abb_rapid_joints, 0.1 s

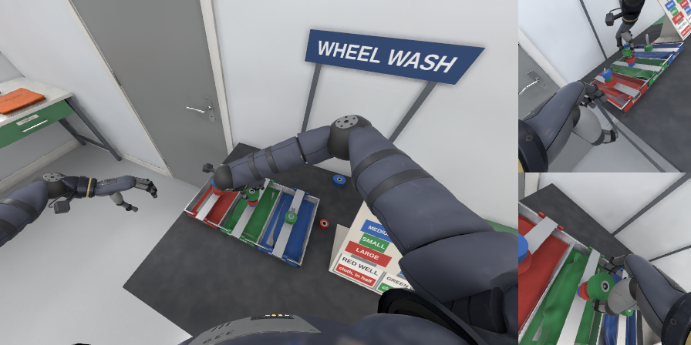R joints 85 6 -115 90 58 -92 131, 512 -36 135, -6 -8 -100, 76 -65 0, 51, tips 15 14 124, 24 80 125, 7 81 126, -10 43 55, -22 42 51. L joints 42 65 -55 75 130 -64 -69, 504 343 166, -10 -34 -93, -50 83 -25, 60, tips 15 -9 124, 21 -84 125, 4 -84 125, -13 -84 122, -27 -86 109. Torso joints 844. Base. Head -8 50. Camera 127 -10 711, 64 -9 -77, -14 -99 0
T_ROB_R: MoveAbsJ [84.8,6.0,-115.2,90.0,58.5,-92.5,130.6], vmax, fine, tool0;
T_ROB_R: g_MoveTo 51.2;
T_ROB_R: Set_thumb [15.1,14.1,124.4];
T_ROB_R: Set_index [24.0,80.2,125.2];
T_ROB_R: Set_middle [6.6,80.5,125.5];
T_ROB_R: Set_ring [-9.9,43.1,55.5];
T_ROB_R: Set_little [-21.7,41.8,50.5];
T_ROB_L: MoveAbsJ [42.3,64.7,-54.8,75.3,129.7,-64.1,-69.2], vmax, fine, tool0;
T_ROB_L: g_MoveTo 60.1;
T_ROB_L: Set_thumb [14.5,-9.0,124.0];
T_ROB_L: Set_index [21.3,-84.2,125.0];
T_ROB_L: Set_middle [4.3,-84.0,125.2];
T_ROB_L: Set_ring [-12.7,-84.5,121.7];
T_ROB_L: Set_little [-27.1,-86.4,108.7];
Set_torso [844.0];
Set_base [0.0,0.0,0.0];
Set_head [-7.9,50.0];

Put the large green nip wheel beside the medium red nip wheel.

T_ROB_R: MoveAbsJ [84.2,5.8,-115.4,89.5,58.0,-92.1,130.7], vmax, fine, tool0;
T_ROB_R: g_MoveTo 36.4;
T_ROB_R: Set_thumb [16.2,28.0,123.1];
T_ROB_R: Set_index [22.7,74.3,125.1];
T_ROB_R: Set_middle [6.5,73.2,124.1];
T_ROB_R: Set_ring [-10.3,42.6,55.7];
T_ROB_R: Set_little [-21.0,41.0,51.0];
T_ROB_L: g_MoveTo 59.6;
T_ROB_L: Set_thumb [14.6,-9.1,124.0];
T_ROB_L: Set_index [21.3,-84.3,124.9];
T_ROB_L: Set_middle [4.4,-84.1,125.2];
T_ROB_L: Set_ring [-12.6,-83.8,121.7];
T_ROB_L: Set_little [-27.1,-85.6,109.3];
Set_base [0.2,0.0,0.0];
